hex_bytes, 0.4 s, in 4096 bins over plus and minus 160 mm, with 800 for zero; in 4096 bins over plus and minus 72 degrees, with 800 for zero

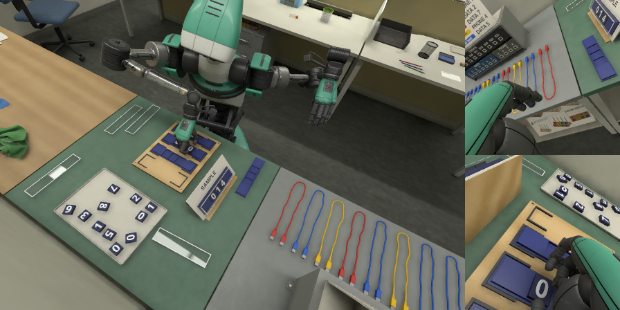R -109 794 599, 14 98 -10, -48 -2 -87, 25, tips 17 19 106, 17 75 108, 6 43 73, -10 40 65, -21 39 58. L 378 606 673, 0 100 0, 25 0 97, 96, tips 15 12 123, 21 -106 124, 4 -106 125, -13 -107 122, -28 -104 102. Base. Camera 821, 7 81 59, 100 -9 0

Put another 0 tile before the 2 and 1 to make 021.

8A180B464800800800BD180080080080080080080080A80D8008008007FA80180D800800800800800800000800800800800800800800800800800800800800800800800800800
